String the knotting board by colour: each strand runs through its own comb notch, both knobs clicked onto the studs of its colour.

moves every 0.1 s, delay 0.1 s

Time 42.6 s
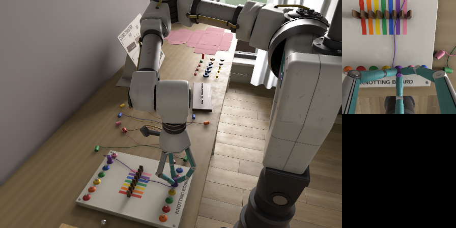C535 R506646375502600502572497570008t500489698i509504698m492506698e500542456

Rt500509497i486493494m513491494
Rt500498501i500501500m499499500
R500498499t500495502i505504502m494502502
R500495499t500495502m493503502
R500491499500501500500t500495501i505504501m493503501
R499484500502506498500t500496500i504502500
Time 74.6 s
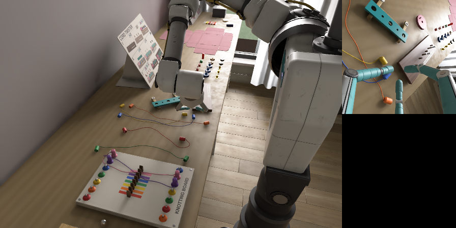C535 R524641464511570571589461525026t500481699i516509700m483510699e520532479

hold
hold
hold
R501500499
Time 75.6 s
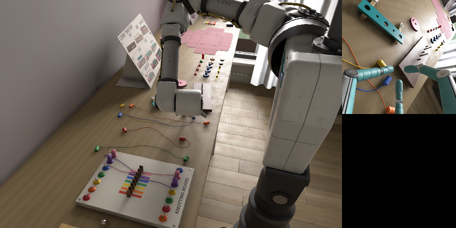C535 R524645465511561578590460518026t500481699i516509700m483510699e513540473

R504517489500493501500
R503512493500494501500
R503509497500495500500t500503500i498499500m502499500
R502506498500496500500t500505500i496498500m504497500
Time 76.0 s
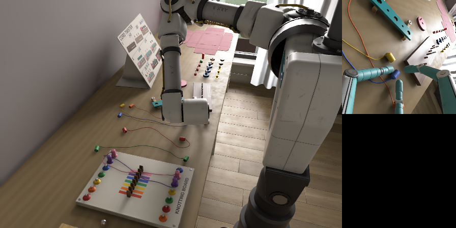C535 R525651462505561579589461525026t500481699i516509700m483510699e508547469

R501504499t500505500i496498500
Rt500505500i496498500m504498500
R501501499t500501500i498499500m501499500
R501501499t500504499i494496498m506496498
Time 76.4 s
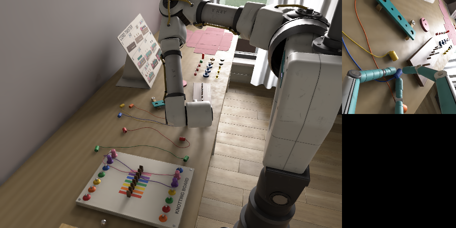C535 R525653462502561579588461528016t500487699i512507699m487508699e508548468

Rt500505498i493496497m507494497
R500501498t500506498i493496497m509493497
R500500496e498499497
R498500492
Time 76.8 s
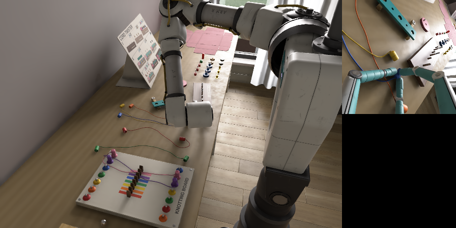C535 R525653462502561579588461528009t500489699i507504697m489508699e507549468

R497500487m507492497
R495500485
R495499485498500500500t500505499m508494497
R496497492492500500500
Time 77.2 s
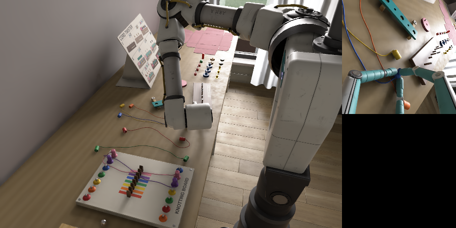C535 R525653459502561579588461528009t500489698i507504697m489508699e506549466

R499494499484500500500
R500492504478500501500e558468558
R501492507475500501500t500503499i498499500m504495498e582473573
R501492508474500502500e603486577
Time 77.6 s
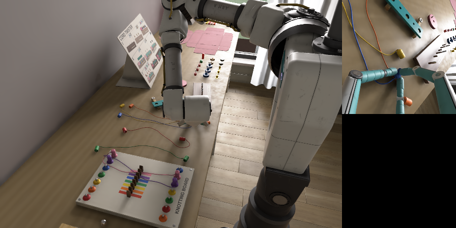C535 R524653457503571570588464533009t500489699i507504698m490509699e512543473

R501492509474500502500t500504499m505494498e615497569
R501493510474500502500i496498499e625508559
R501494510474500502500t500505498i495497498m507494497e628518545
R500495511474500502500t500506498e626525531
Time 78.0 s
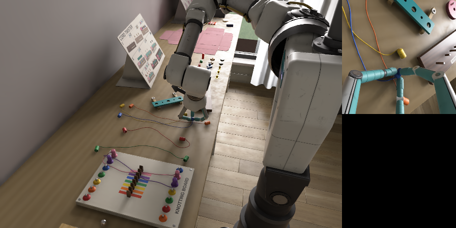C535 R524652459502588547588476541010t500489699i507504698m490508699e545540496

R501496512474500502500e617525517
R501498513474500502500e602522505
R501499513474500502500
R501500513474500502500
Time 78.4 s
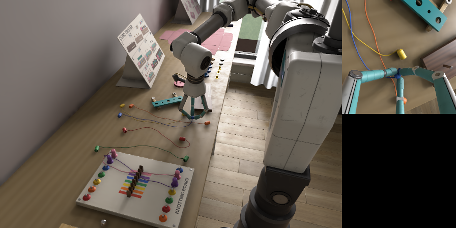C535 R524651461501598520588489546009t500489699i507504698m490509699e581547505

R501502513474500502500
R501503513474500502500
R501504512476500502500t500504499i497499499m505495498
R501504509482500501500t500501500i499500500m502498500
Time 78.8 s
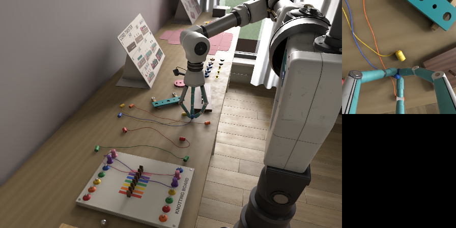C535 R524651463500600492588504547008t500489699i506503698m490508699e601551503

R501503506t500499500i501500500m499500500
Rt500499500i501501500m499501500
Rt500498500i502501500m498501500
Rt500498500i503502500m498501500
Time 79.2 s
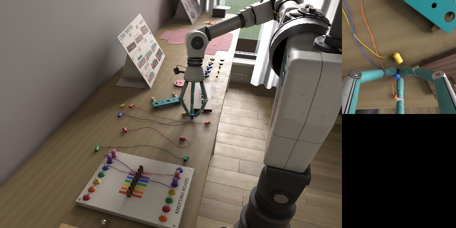C535 R524652465499597476588512546011t500487699i507504698m489509699e606552502

Rt500497500i503502500m497502500
R500499498t500497500i505503501m498500500
Rt500497500i505503501m498499500
hold
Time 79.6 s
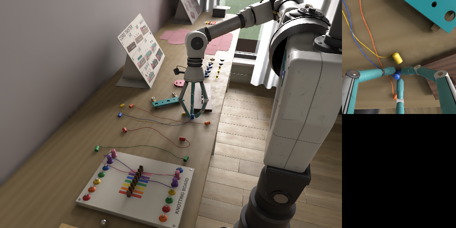C535 R524652465499597476588512546018t500484699i511506698m486511699e606552502

R500499498501500500500i503502501m499499500
R500498495507500500500
R500496492514500500500
R500495489519500499500
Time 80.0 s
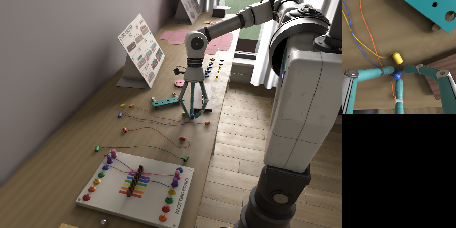C535 R524652465499597478588511546023t500482699i516509699m485509699e606552502

R500495489520500499500m499500500
R499496492515500499500
hold
hold
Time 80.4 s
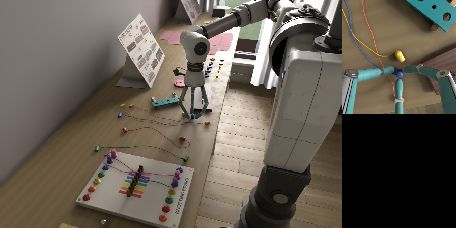C535 R524652463500600497588501547024t500482699i516509699m484509699e599551503

hold
hold
hold
R502499499t500501500i498499500m502499500
R503499500t500506498i492495497m508496497
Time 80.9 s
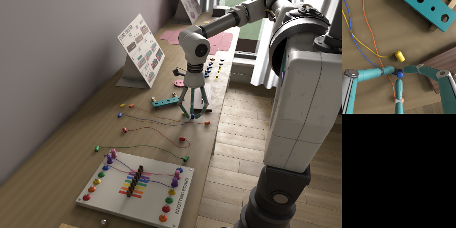C535 R524651463500600500588500547024t500482699i516509699m484509699e597551504

Rt500504500i496498500m504498500
R502498499i497499501m502499501
Rt500501502i503502502m501499502
Rt500503501m503498501
